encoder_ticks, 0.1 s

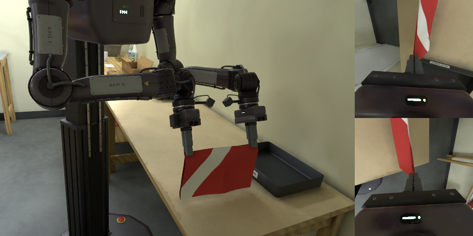R joints 17 20 -57 103 -20 -97 21, 423 -56 981, 38 -27 -89, 72 -51 46, 2. L joints 10 1 3 88 -51 -68 -75, 558 139 980, 37 -26 -89, -73 51 -45, 2. Torso joints 933. Base. Camera 741 -666 1346, -48 80 -36, 84 54 9
2246,2275,1397,3223,1817,945,2288,2,2164,2062,2083,3047,1463,1272,1191,2,933,0,0,2048

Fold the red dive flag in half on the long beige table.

2246,2278,1414,3218,1813,954,2275,1,2183,2065,2065,3027,1483,1277,1189,1,933,0,0,2048
